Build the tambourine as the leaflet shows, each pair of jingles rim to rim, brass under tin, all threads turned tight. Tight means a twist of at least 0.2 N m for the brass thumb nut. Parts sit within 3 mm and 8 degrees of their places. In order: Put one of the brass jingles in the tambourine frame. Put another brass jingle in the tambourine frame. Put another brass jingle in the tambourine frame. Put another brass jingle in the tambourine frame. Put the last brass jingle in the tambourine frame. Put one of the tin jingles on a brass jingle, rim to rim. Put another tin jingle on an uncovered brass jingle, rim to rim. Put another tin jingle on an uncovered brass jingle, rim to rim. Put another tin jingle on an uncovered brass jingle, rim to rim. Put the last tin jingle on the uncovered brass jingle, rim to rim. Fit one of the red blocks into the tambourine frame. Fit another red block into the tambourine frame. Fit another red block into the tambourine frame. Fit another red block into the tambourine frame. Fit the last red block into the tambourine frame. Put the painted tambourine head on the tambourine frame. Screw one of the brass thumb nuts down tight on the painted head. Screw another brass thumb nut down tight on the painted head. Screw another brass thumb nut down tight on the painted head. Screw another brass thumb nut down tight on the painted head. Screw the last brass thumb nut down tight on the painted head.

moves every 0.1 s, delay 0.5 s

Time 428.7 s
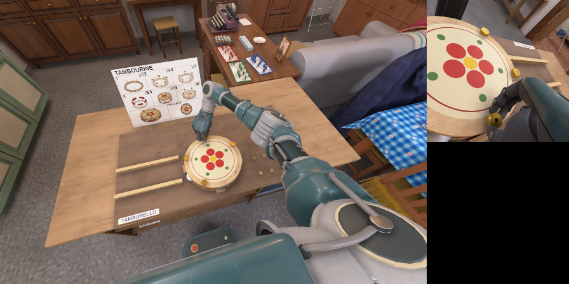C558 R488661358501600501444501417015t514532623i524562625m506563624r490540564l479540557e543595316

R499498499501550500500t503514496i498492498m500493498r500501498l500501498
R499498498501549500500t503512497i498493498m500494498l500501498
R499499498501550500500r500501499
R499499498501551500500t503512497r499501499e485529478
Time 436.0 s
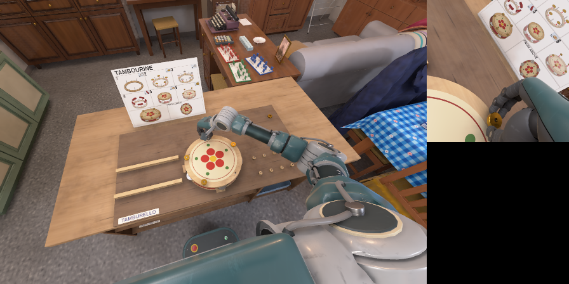C558 R488661359501600500439501579017t515531624i524563625m506564625r490542556l478541551e572609295

R499499498500560498500t501510497
R499500498500549498500t501512496
R499500498500535498500t501513496
R499500498500518499500
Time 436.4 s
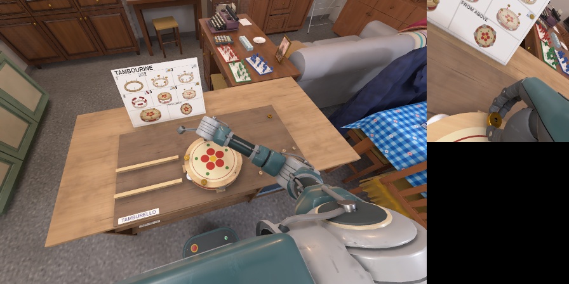C558 R488661359500600500505500600017t515531624i524563626m506564625r490543556l478542551e559619290

Rt501514496
hold
hold
R499499498t501509498i499495499m500496499
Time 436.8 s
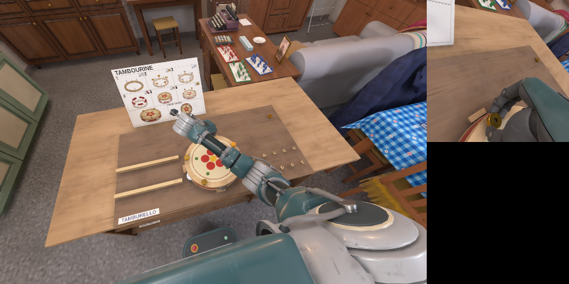C558 R488661359500600501575500566017t515531624i524562626m506563625r490543556l478542551e534623289

R499499498500497500500t500502500i500499500m500499500e504498503
R500499498500492500500t500499500i500501500m500501500
R500499498500486500500t500498500i500501500
R500500498500475500500t500498499i500501499m500502499
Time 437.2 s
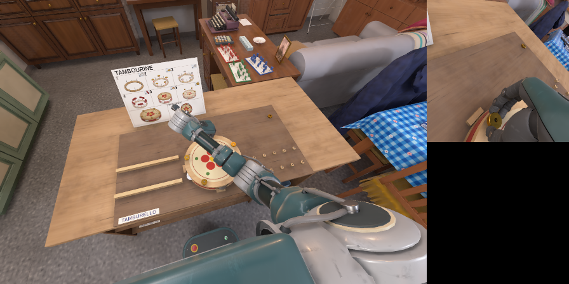C558 R488661359501600501584499554017t515531624i524562626m506563625r490543556l478542551e529622290

R499499498500463500500t500498500i500502500m500503500
R500499499500452500500t500497500i499504500m500504500e552497500
R500498499500444500500m500502500
R500499500500440500500m500501500r500499501l500500501
R499498500499438501500t500499500i500502499r500498503l500499504e559475508
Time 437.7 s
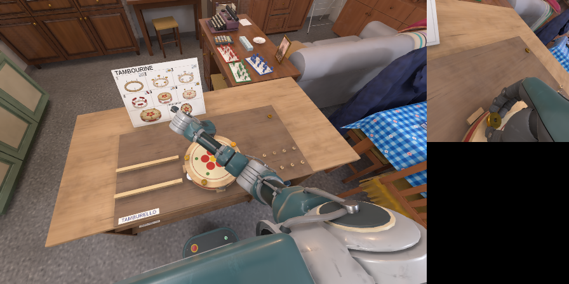C558 R488661359501600501579499562021t516529624i524564626m506564625r490543556l478542551e532623290

R499498500499438501500m500501500r500497504l501497504
R499497501500440501500t500499500r500499506l501499504
R499498500500445501500i501500500r500499505l500500503
R499497500500450502500i500499500r500499503l500500503
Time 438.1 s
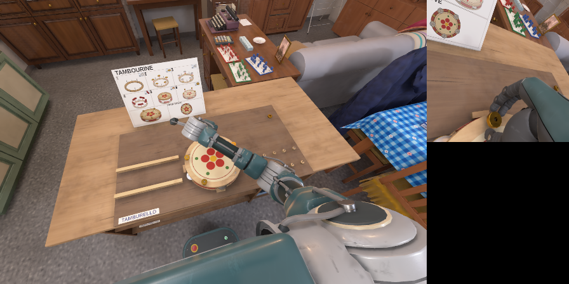C558 R488661359501600500529499596027t516526624i523568626m506568625r490543556l478542551e551622290

R499498499499453502500r500500502
R499498499499454501500r500500502l501500502e498475523
R500498499500454501500
R500498500500452501500
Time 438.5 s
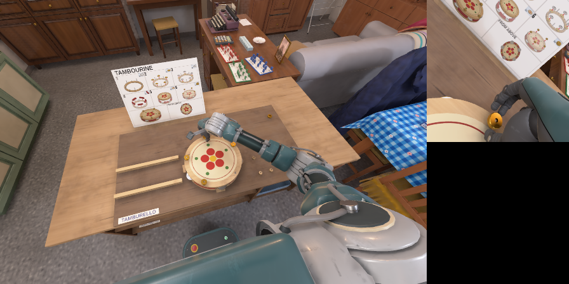C558 R487661359502600501440501580029t515525624i523570625m506569625r490540562l478540556e572608296

R499499499499450501500r500500501l500499501
R499498500499446500500
R499498500499442500500
R499499499499439500500
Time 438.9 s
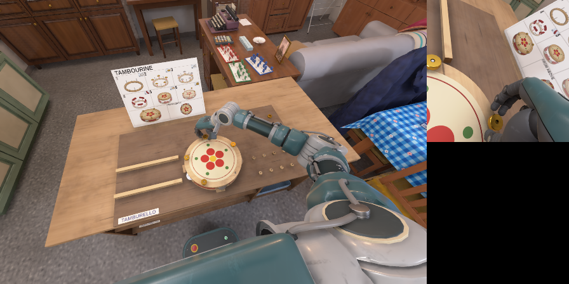C558 R487661358502600501404502527029t515525624i523569625m506569625r490540565l479540558e573598304

R499499498499439500500e431478524
R500499499500444500500
R500499500500455499500
R500500498500469499500
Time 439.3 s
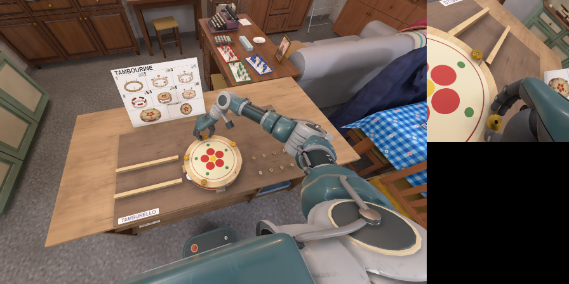C558 R488661358501600501405502468029t515525624i523569625m506569625r490540566l478539560e563597310

R500499498500485498500
hold
hold
R500499498500500500500
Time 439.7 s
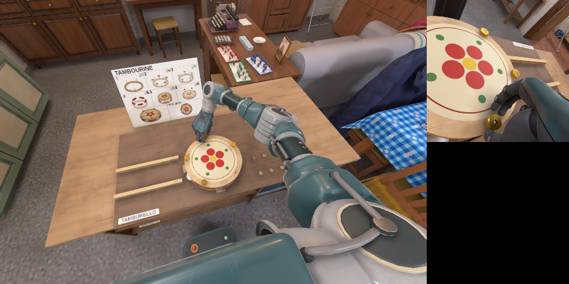C558 R488661358500600501458500409029t516525624i523569625m506569625r490540566l478539560e539590318

hold
hold
Rt499501500i500499500m500498500
R500500499501501500500t499504500i500496500m500496500
